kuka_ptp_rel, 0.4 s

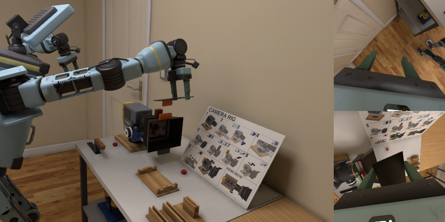R joints 123 27 -80 34 -113 110 -1, 635 -424 1191, 1 -27 -96, 4 -96 27, 77. L joints 152 74 -105 129 -80 92 -1, 387 333 1170, 33 -1 -94, -78 -57 -27, 70. Torso joints 469. Base. Camera -50 -1344 1474, 53 79 -29, 84 -54 6

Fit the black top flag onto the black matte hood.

R: PTP_REL {A1 -2.26, A2 0.57, A3 0.25, A4 2.70, A5 0.36, A6 -0.59, A7 4.62}
R: GRIP(66.7)
L: PTP_REL {A1 -0.01, A2 0.25, A3 -0.03, A4 -0.02, A5 -0.05, A6 0.01, A7 -0.24}
